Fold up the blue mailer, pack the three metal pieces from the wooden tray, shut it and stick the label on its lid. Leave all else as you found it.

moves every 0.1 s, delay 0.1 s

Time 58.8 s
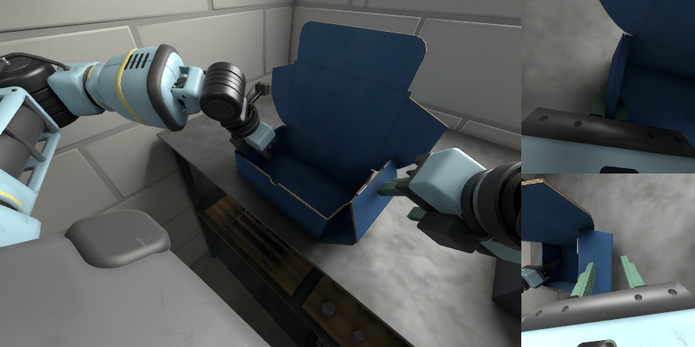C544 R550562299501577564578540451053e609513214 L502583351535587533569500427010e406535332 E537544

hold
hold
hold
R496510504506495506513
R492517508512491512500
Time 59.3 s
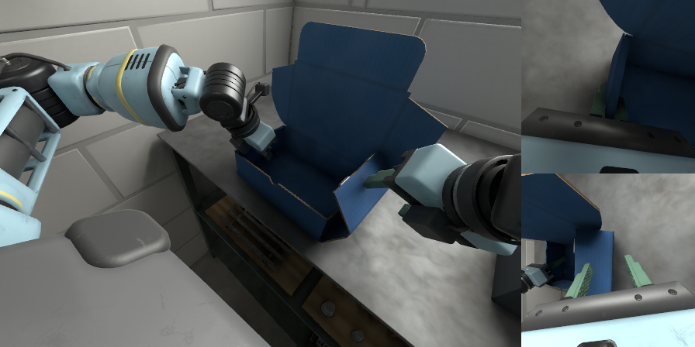C544 R548563301498575566578543454065e609516216 L503583351536587533569500427010e406535332 E537544

R486516514509493509500
R479511520502498502488
R476509523493504494500e471487541
R481510521485511486490
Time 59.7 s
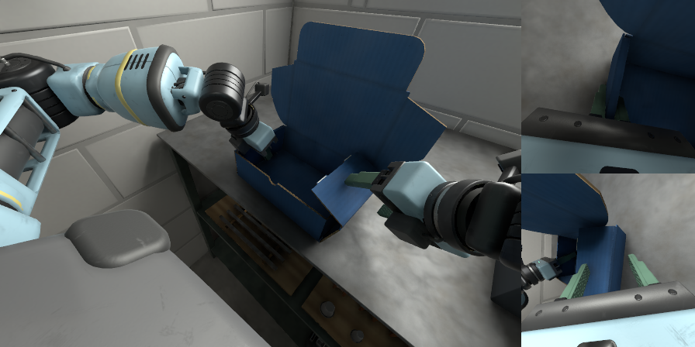C544 R541568308487568572576553463060e606521224 L502583351536587533569500427010e406535332 E537544

R490514513477517479500
R498518503473521476492
R502518496478517479500
R504518495486511486489e466496521
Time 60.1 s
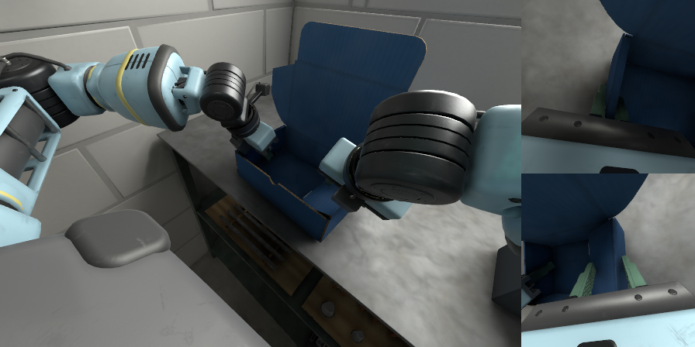C544 R537574311526586544573513433046e582512244 L503583351536587533569500427010e406535332 E537544

R509515495493505493500e487500508
R510512497497502498465e502503500
R509511499e505504499
R509510500
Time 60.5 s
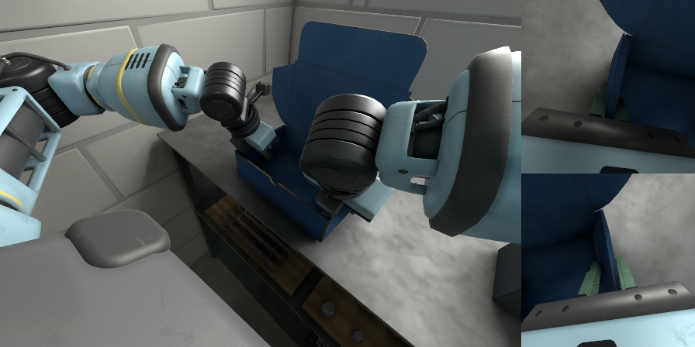C544 R540578309536587534569500427025e578511246 L503583351536587533569500427010e406535332 E537544

R505508502500500500500
hold
hold
R505508503500501500503
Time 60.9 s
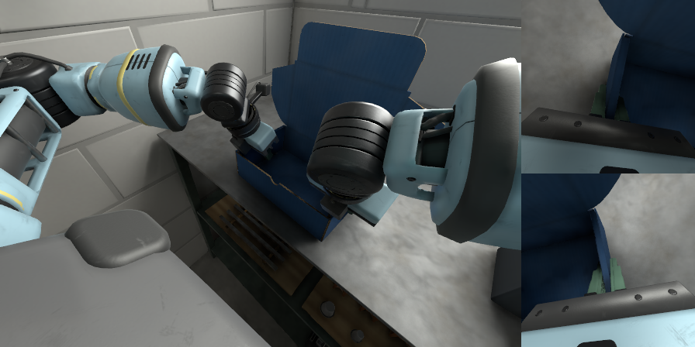C544 R541580309536587534569500428009e580512246 L503583351535587533569500428009e406535332 E537544

R506509502
R506511501
R504509499
R503510499
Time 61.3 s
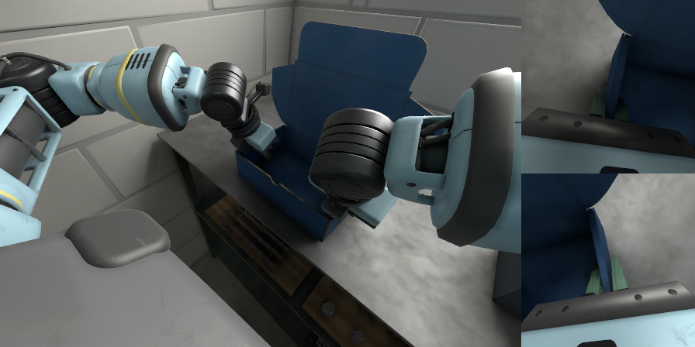C544 R542582309536587535569501427013e581513245 L503583351535587533569500428009e406535332 E537544

R503512499
R503513499
R503515499
R503516500
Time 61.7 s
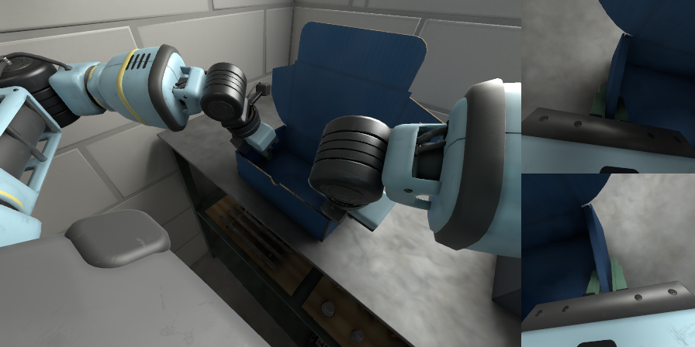C544 R542584309535587534568501427012e581515246 L503583351535587533569500428009e407535332 E537544

R503516500
hold
hold
hold
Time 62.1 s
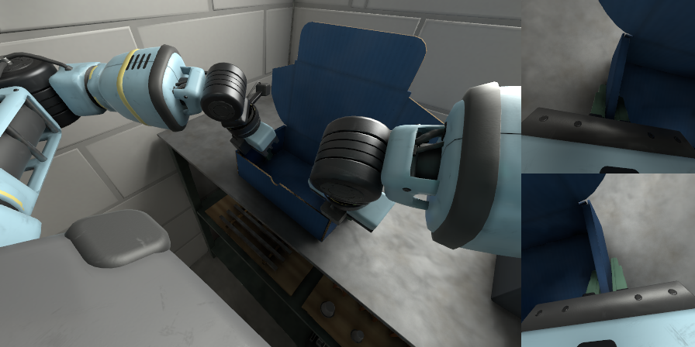C544 R542584309534588533568501427012e581515246 L503583351535587533569500428009e407535332 E537544

R503501502502500497526 L500499502501500499528
R502489503 L500489502
R499479501502499497500e496485496 L499479499
R494474496e495482495 L495475494501501499500
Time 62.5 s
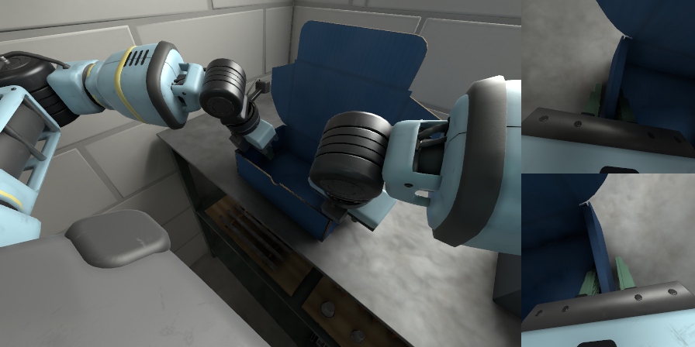C544 R542581309536588533568500427039e580512244 L502580351535587533569500428037e405534331 E537544

R489471490501500500500e496483494 L490471490500501500500
R486467488500500501500e497482492 L486467488499500501500
R485464486499500501500e494480492 L485464486
R488466484498500501500e497482491 L488464484498500501500
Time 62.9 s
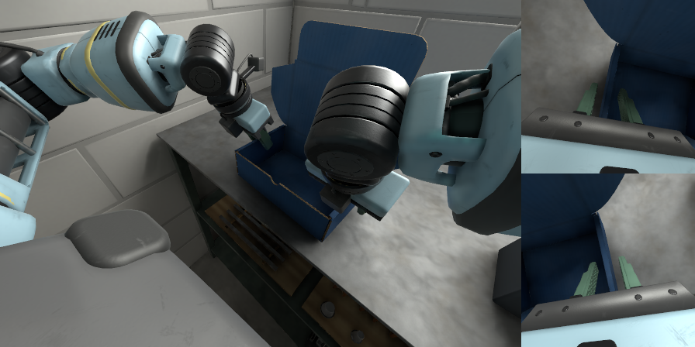C544 R537568304535588533568500427038e578504242 L497566347535588533569500427037e401530328 E537544

R503478477497499502500e512488484 L501472477497500501500
R522492468497499503500e530495475 L516481469496499500516
R537498459496498504500e543501464 L527484458494498499500
R543499452494498505500e548505456 L531484451491497499500e535475507
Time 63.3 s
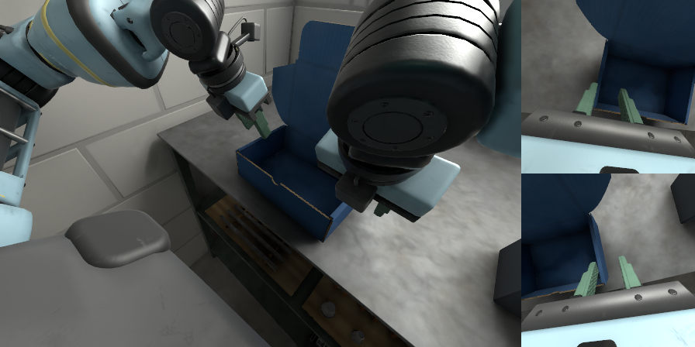C544 R541560293532590530569500428038e589501231 L500555335535589529569497428052e408523330 E537544

R545499449492497506500e548509449 L531484446490496499500e541477507
R545499448491497507500e545512443 L531484445489496498500e545484507
R545500448491496507500e540517439 L531485445490497499500
R545499448491496507500e534520436 L530483446491497499500
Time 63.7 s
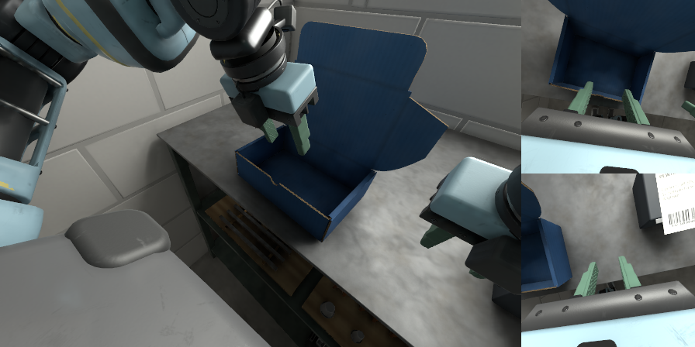C544 R558559274523595523572499431038e605505214 L511549315535592520573487433053e422516332 E537544

R544498447491496508500e527522434 L528483451493498499500
R544497447491496508500e520524433 L525484458495499499500e544488495
R543497447491496508500e513525434 L520487467497499500500e538494496
R542496447492497507500e506525437 L515491475497499500500
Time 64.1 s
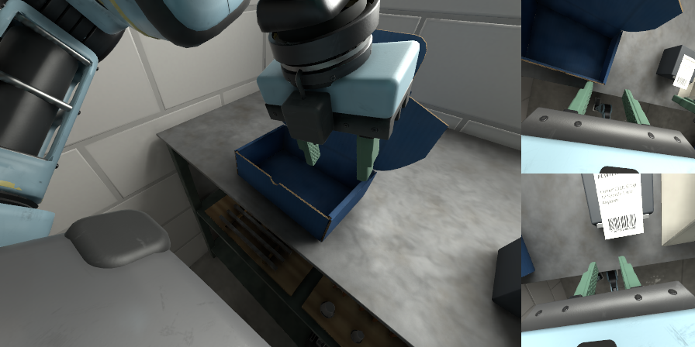C544 R579558248510599511577499436038e618517177 L524541292535593511575479437053e446507330 E537544

R539496450493497506500e501524443 L508495486
R535496455494497505500e497521452
R529497464496498503500
R522498474497499502500
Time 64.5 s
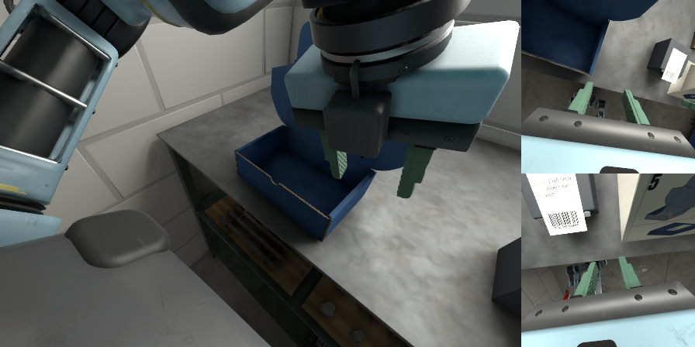C544 R595557227501600502580500440038e618526156 L527540287535593510575478438053e449506329 E537544

R512499486
hold
R501500500
hold
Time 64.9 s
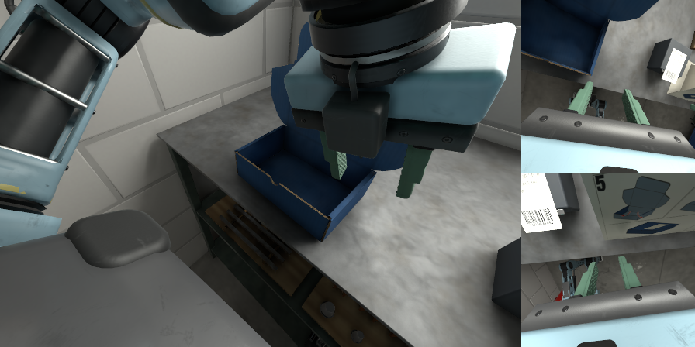C544 R599556222500600500580500440038e617528152 L527540287535593510575478438053e449506329 E537544

hold
B501498498
B502495494
B503491489
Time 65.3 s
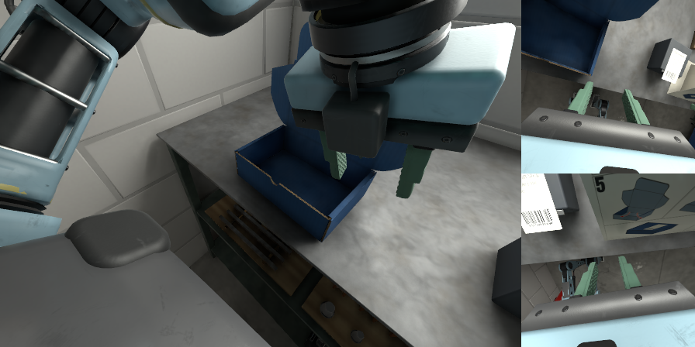C544 R599556222500600500580500440038e617528152 L527540287535593510575478438053e450506329 E537544

B503486485
B504482481
B506479477
B507477474
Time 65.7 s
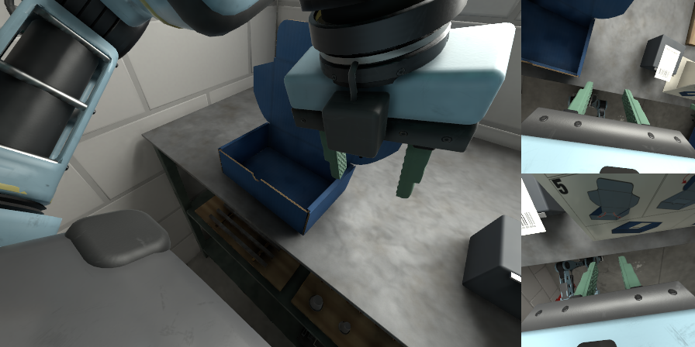C544 R599556222500600500580500440038e618528151 L527540287535593510575478438053e452506329 E537544

B507474471
B508471467
B508468464
B509466462
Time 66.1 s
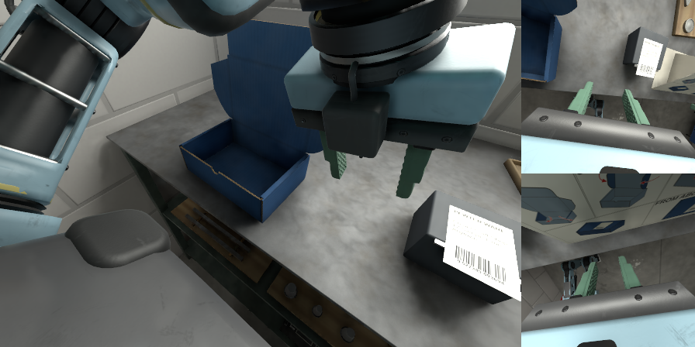C544 R599556222500600500580500440038e617528152 L527540287535593510575478438053e449506329 E537544

B509464460
B510463459
B510462458
B510461457
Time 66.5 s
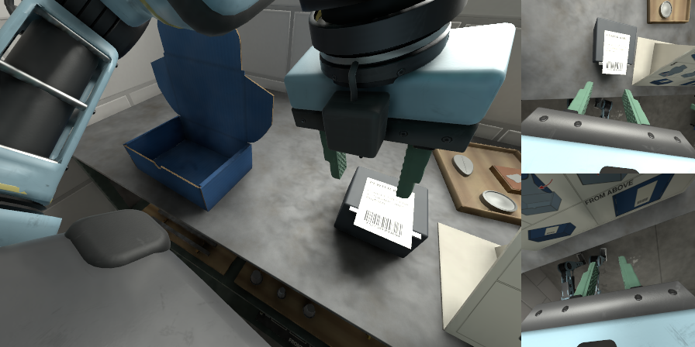C544 R599556222500600500580500440038e617528152 L527540287535593510575478438053e449506329 E537544

B510460456
B510461456
B510462457
B510463458
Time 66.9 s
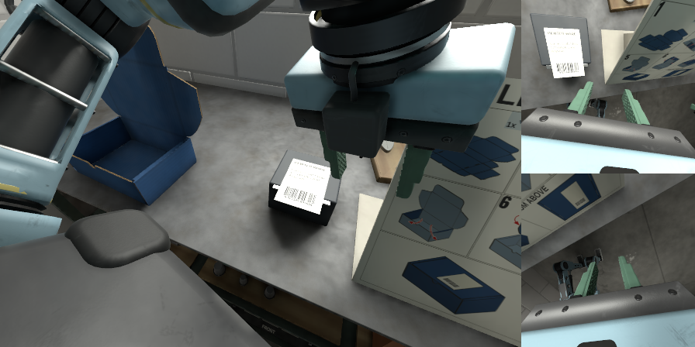C544 R599556222500600500580500440038e618528150 L527540287535593510575478438053e453506329 E537544

B509464460
B509466462
B508468465
B508470467
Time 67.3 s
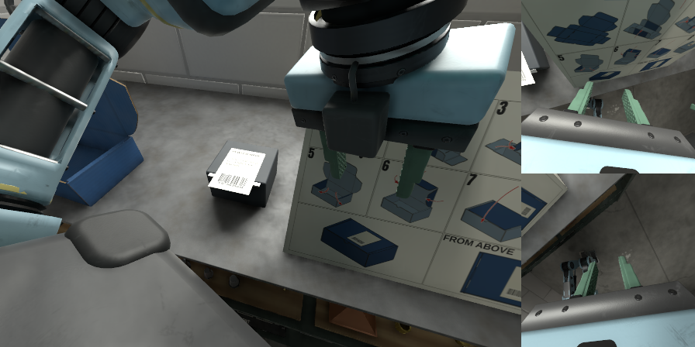C544 R599556222500600500580500440038e618528150 L527540287535593510575478438053e452506329 E537544

B507473470
B507476473
B506480477
B505483481
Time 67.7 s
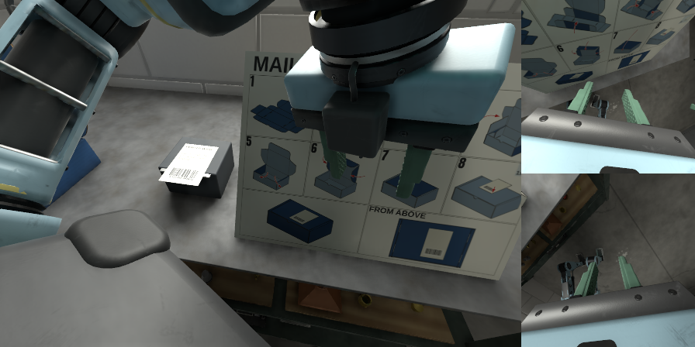C544 R599556222500600500580500440038e617528151 L527540287535593510575478438053e451506329 E537544

B503486485
B503490489
B502494493
hold
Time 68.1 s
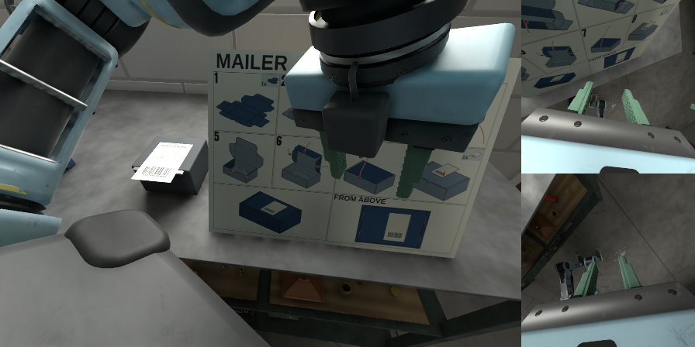C544 R599557222500600500580500440038e617528153 L527540287535593510575478438053e449506329 E537544

hold
hold
hold
hold
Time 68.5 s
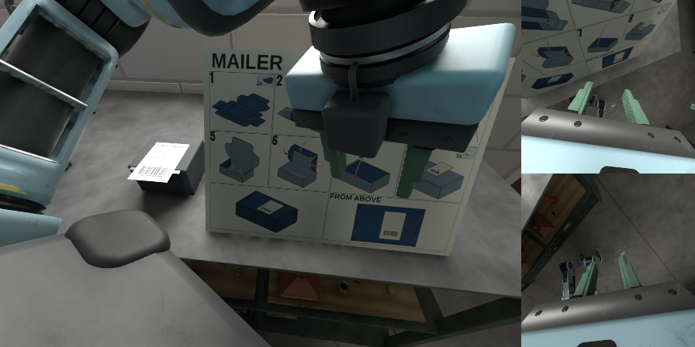C544 R599556222500600500580500440038e617528153 L527540287535593510575478438053e449506329 E537544

R500499500 L500499500
R500494500e502503504 L500494500e506505503
R499486500e504502507 L499486499e511506505
R500480500e504497508 L500480499e512501504
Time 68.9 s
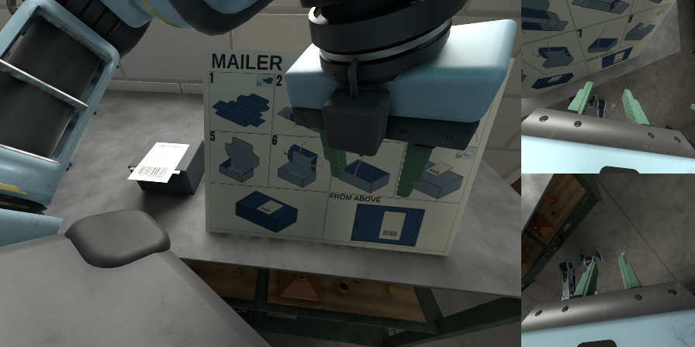C544 R599556222500600500580500440038e618530155 L527539287536593510575478438053e452509330 E537544

R500474500e503494509 L500474500e511495501
R500477500501500500500e502492507 L500477500e508493500
R500480500e501488504 L500480500501500500500e507492500
R500480500e499482501 L500480500e506490499
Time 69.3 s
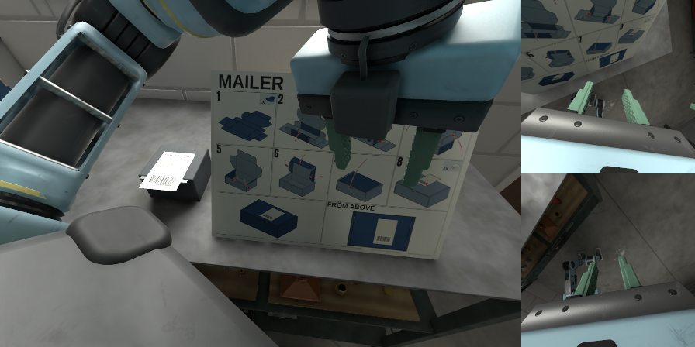C544 R601554224500600501580500440038e620534159 L528537289536593510575478438053e457514332 E537544

R500481500e499481500 L500482500e505491499
R500483500e499483500 L500484500e506494500
R500489500499500500500e498483498 L501488500499500500500e504495501
L501497501e503501501
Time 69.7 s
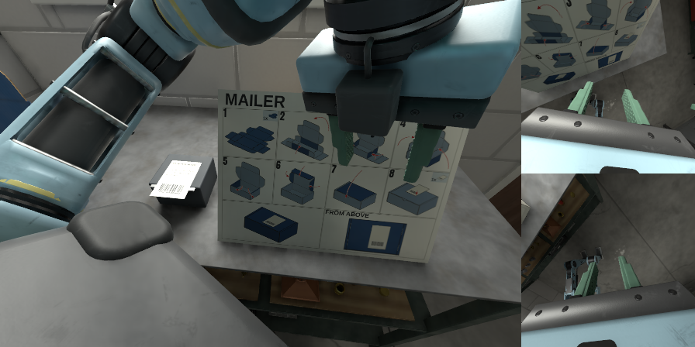C544 R602554226500600501580500440038e621536161 L530538291536593510575478438053e460519334 E537544

Le502505501
L500501500500500501500
R501498500
hold
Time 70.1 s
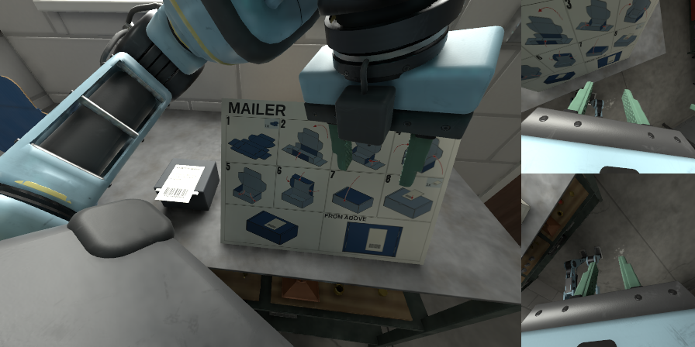C544 R603557227500600500580500440038e621537161 L530540292535593510575478438053e461523335 E537544

L499501503
L496503513500499500500e487499503
L493504525500497501500e474493504
L489499537500494502500e466488503
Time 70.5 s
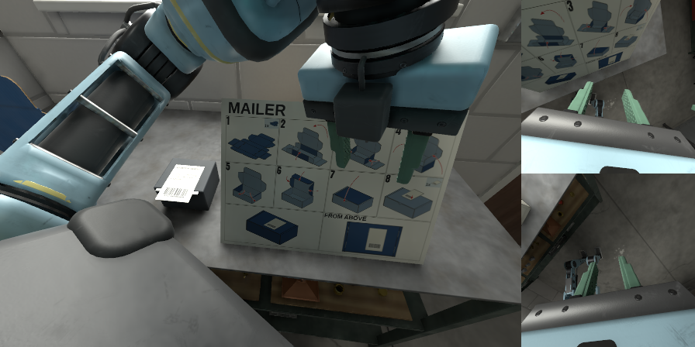C544 R603557227500600500580500440038e621537161 L529541296535593510576478439053e456522336 E537544

R499500500 L486493546500492503500e468491502
L485485554501490504500e472490500
L484482559501489505500e475486497
L484485562502488505500e476483495
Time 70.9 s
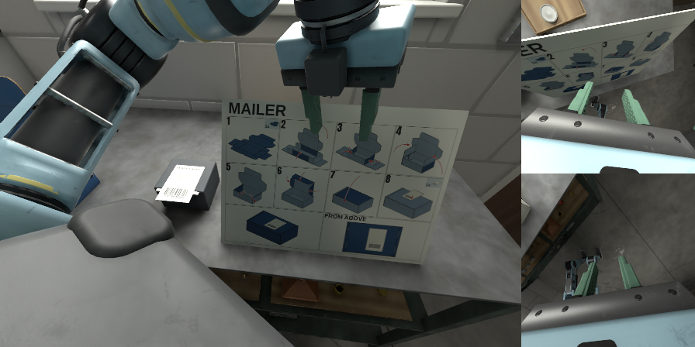C544 R603557227500600500580500440038e622537161 L524537316528595514584483449053e443517336 E537544

L483492564502488504500e480488496
L484501563502489504500
L484510563502490504500
L484518562503490504500
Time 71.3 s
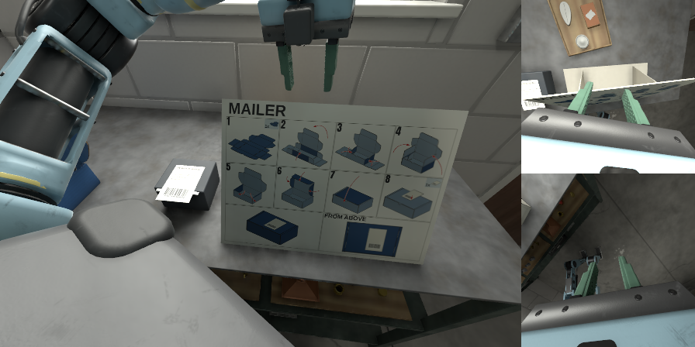C544 R603557227500600500580500440038e622537161 L517535343519596520593489464053e437517336 E537544

L483525559503490503500
L484531556503491503500
L485536553502492503500e496516504
L485540550502493502500e494514503
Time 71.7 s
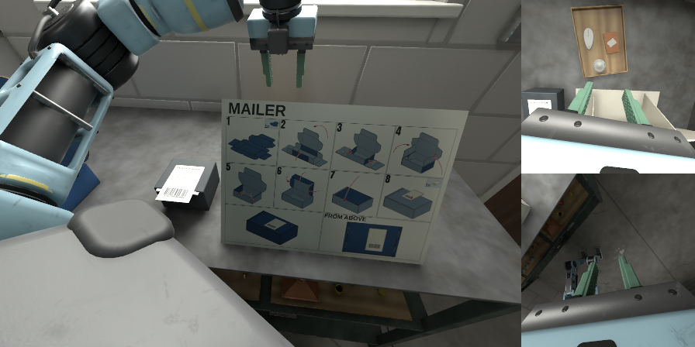C544 R603557227500600500580500440038e622537161 L510546368512596525597494477053e434523337 E537544

L485543547503493502500
L486546544503494502500
L488549541503494502500
L490548535502494502500
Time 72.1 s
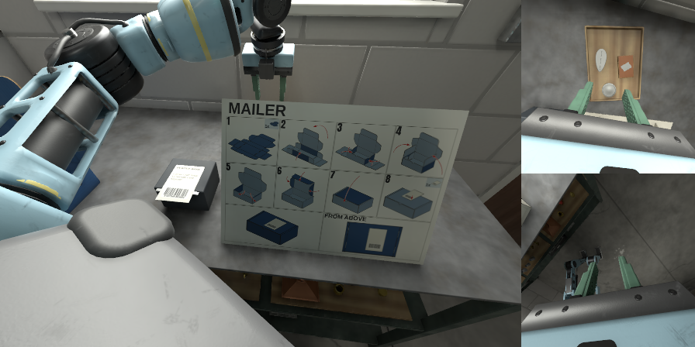C544 R603557227500600500580500440038e622537161 L504562386507596527599497485053e433529339 E537544

L492544527502495501500
L495538520502496501500
L497529513502497501500
L500516506
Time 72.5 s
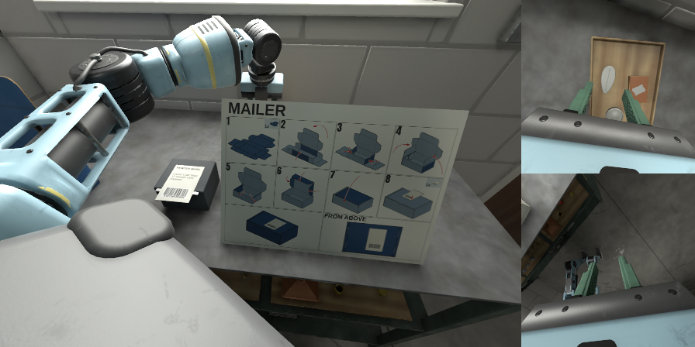C544 R603557227500600500580500440038e622537161 L500583399502595530600500494053e436538340 E537544

hold
hold
hold
hold
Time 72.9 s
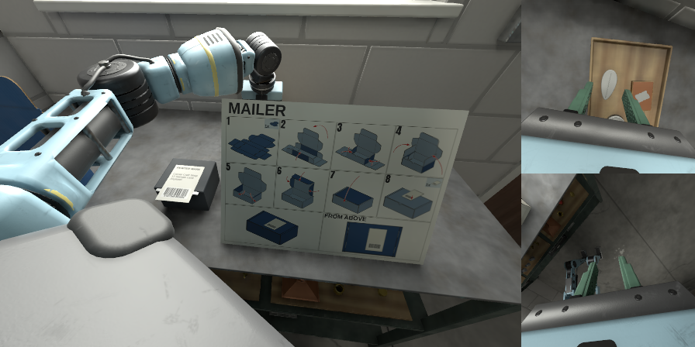C544 R603557227500600500580500440038e622537161 L500585400502595531600500494053e436539340 E537544

hold
hold
L500499500
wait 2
L500502500
L501513502
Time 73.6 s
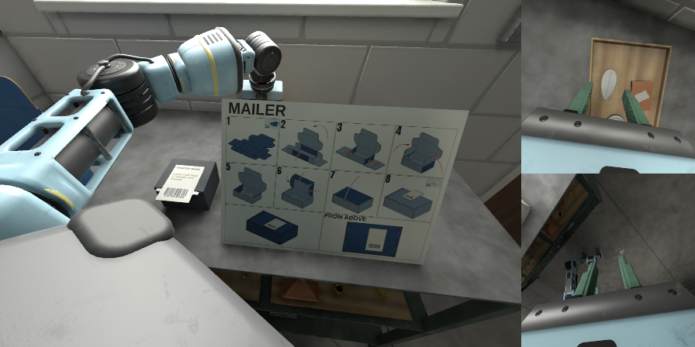C544 R603557227500600500580500440038e622537161 L500585400502595531600500494053e436539340 E537544

L502525504
L502532505
L502532505
L501528504
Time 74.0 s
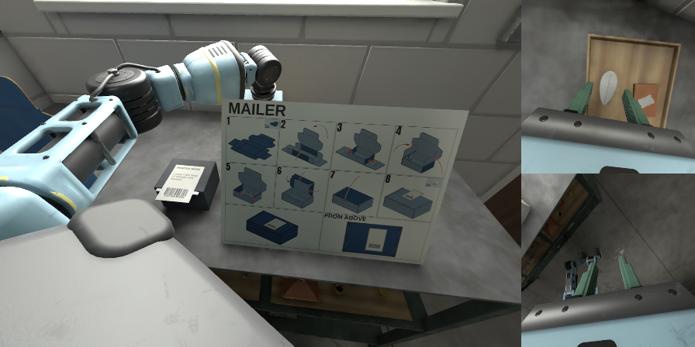C544 R603557227500600500580500440038e622537161 L501594402502595531600500494053e437543340 E537544

L500521502
L500511500
hold
L500500500
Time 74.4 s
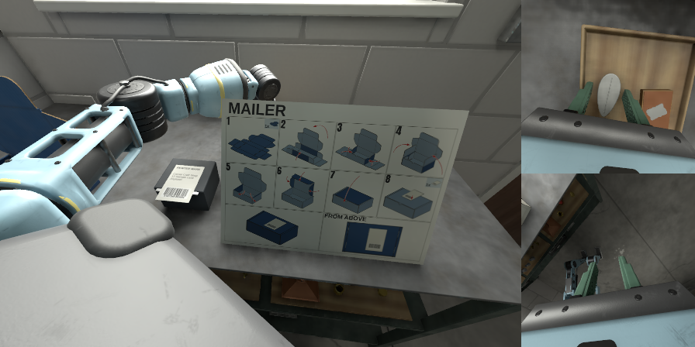C544 R603557227500600500580500440038e622537161 L501603403502595531600500494053e438547340 E537544

L500500500500500500464
hold
hold
hold
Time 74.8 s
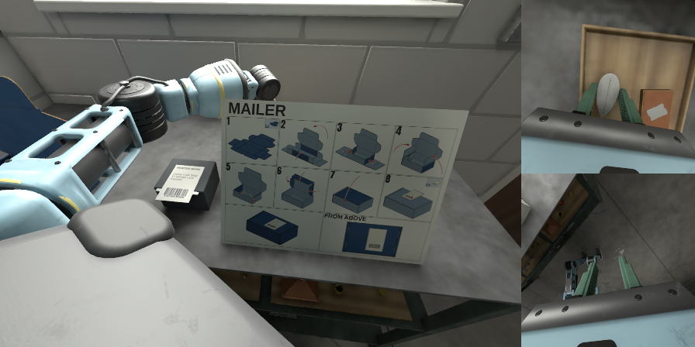C544 R603557227500600500580500440038e622537161 L501603403502595531600500494039e438548340 E537544

hold
hold
L500485500
L498471499e496485500
L488464495e484482499
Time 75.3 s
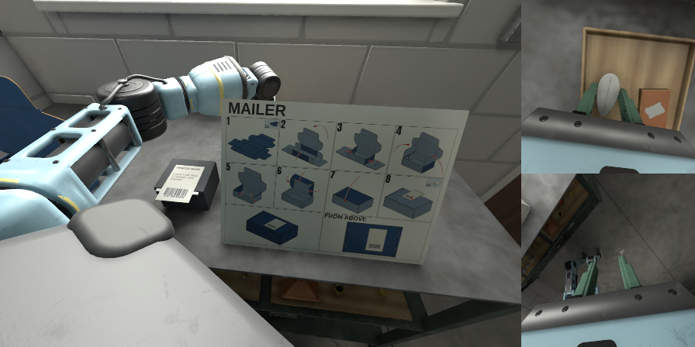C544 R603557227500600500580500440038e621537161 L501599403502595531600500494039e438547340 E537544

L475467489e471485498
L461469483e453488493
L450474476e444492489
L445478472e439495483
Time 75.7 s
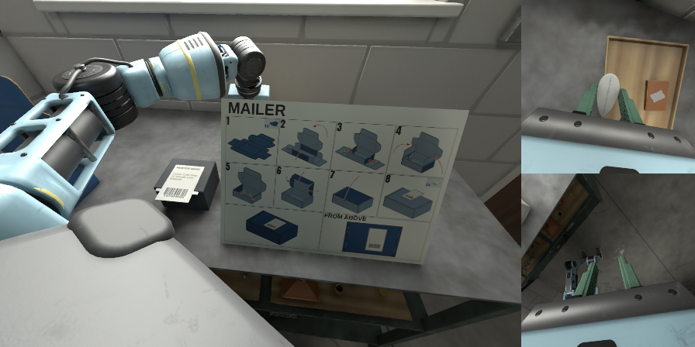C544 R603557227500600500580500440038e621537161 L486584396502595532600500494039e419540338 E537544

L445482468499500500500
L445485466
L446488464
L447489461
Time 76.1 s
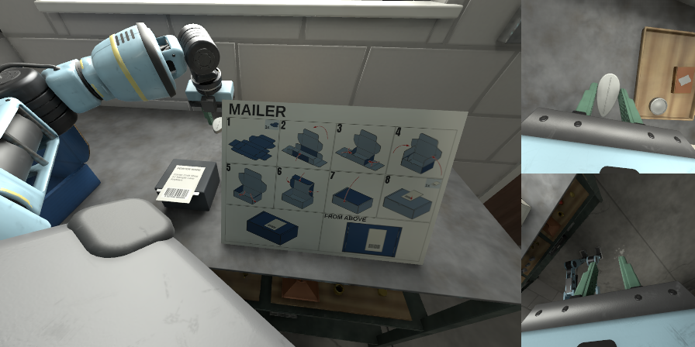C544 R603557227500600500580500440038e621537161 L465579383502595532600500494039e401540330 E537544

L448491459
L449494458
L450496456e456510453
L450499454499500500500e459514449
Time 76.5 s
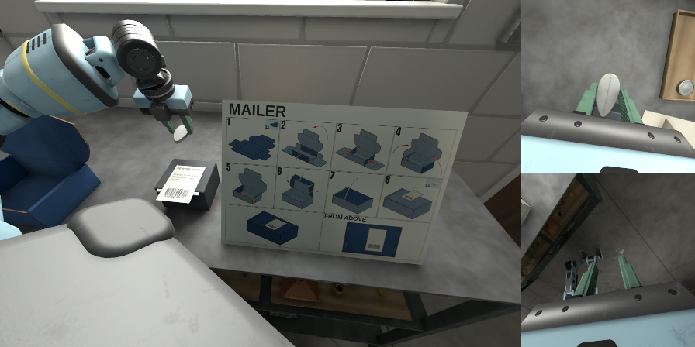C544 R603557227500600500580500440038e621537161 L440575363502595532600500494039e375543308 E537544

L451500454e463516444
L451501455e469517439
L450503456e473518433
L447505459e480522430
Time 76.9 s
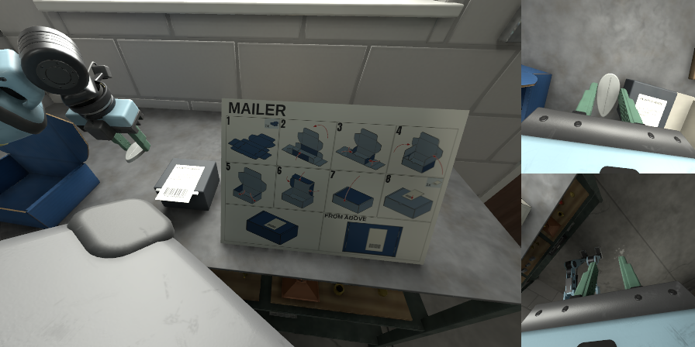C544 R603557227500600500580500440038e622537161 L422575346502595531600500494039e363548289 E537544

L444505465e486514427
L441503473e492505430
L438501481e499504443
L436501491e502506458
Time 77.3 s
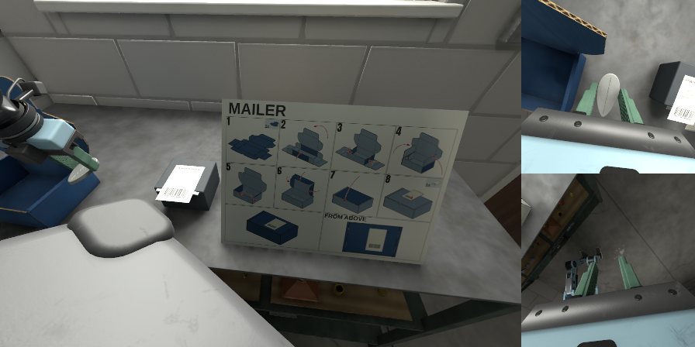C544 R603557227500600500580500440038e622537161 L394577332502595531600500494039e357555253 E537544

L434500497500499500500e503505471
L435501503e502502484
L436504507e501501494
L446511508e501504500
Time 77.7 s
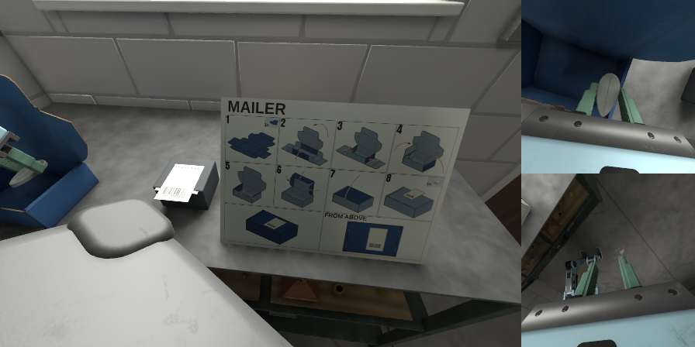C544 R603556227500600500580500440038e622537161 L369577332503595531600499494039e358556245 E537544

L459520508
L478530511
L494536513
L502537514500500501500e501511506
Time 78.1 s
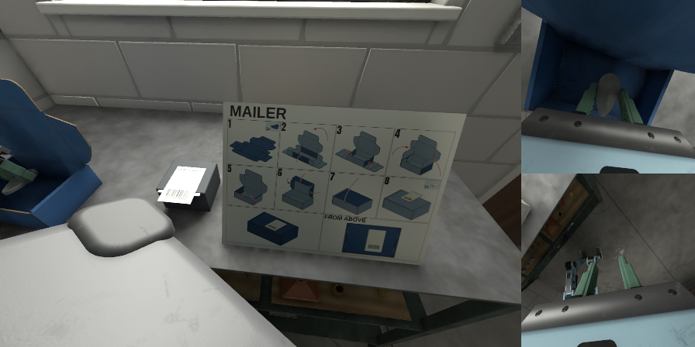C544 R603559227500600500580500440038e622538161 L355590337502595531600499495039e359560246 E537544

L503536513e501512509
L503530511e501510508
L502522508500500500510e501506505
L501512504e501504503
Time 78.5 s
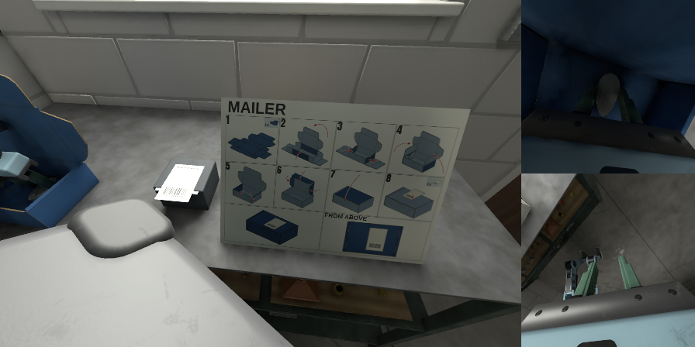C544 R603556227500600500580500440038e622537161 L356603342502595531600500495047e359563249 E537544

hold
hold
hold
hold
L499484495
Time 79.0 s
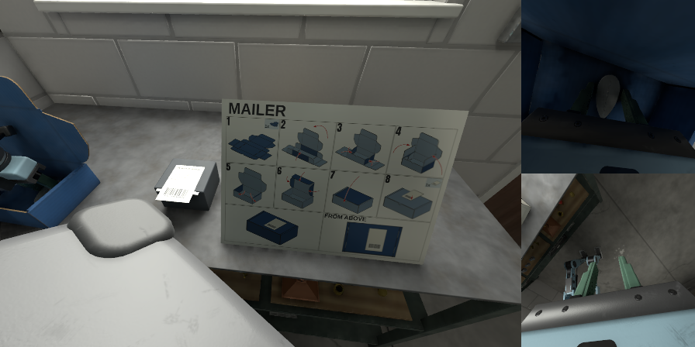C544 R603557227500600500580500440038e622537161 L356604342502595531600500495049e359564249 E537544

L498467489
L498453484e498487492
L500448482e498486493
L513456486499504499500e498488497
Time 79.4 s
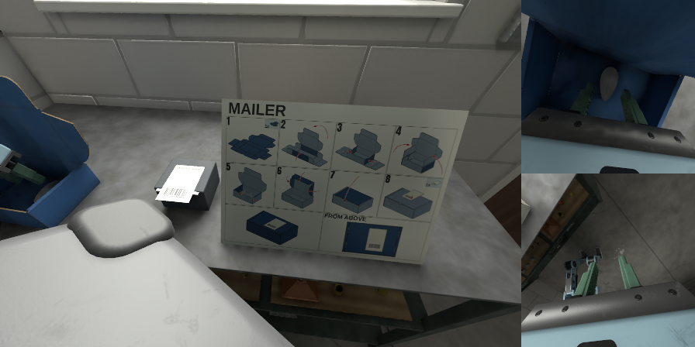C544 R603557227500600500580500440038e622537161 L355589337502595531600500495049e359560247 E537544

L530468491499509499540e498490501
L548479494499512499540e499496505
L560486494499512498537e499499508
L565491496499512498500e498498512
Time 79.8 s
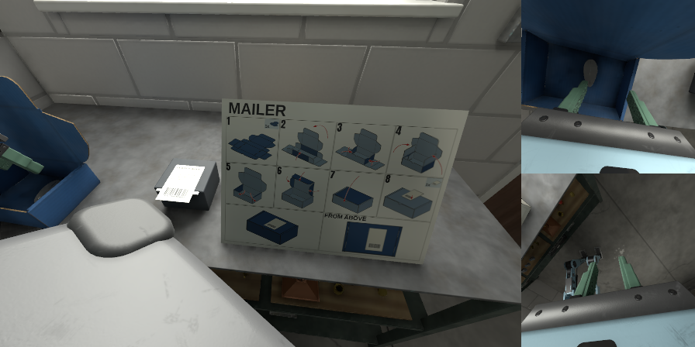C544 R603558227500600500580500440038e622537161 L374577332507595529598499479085e358557248 E537544

L567494498499512498500e498497521
L568495502499513498500e498495530
L568496506499513498500e498492537
L568497510500513498500e501490546
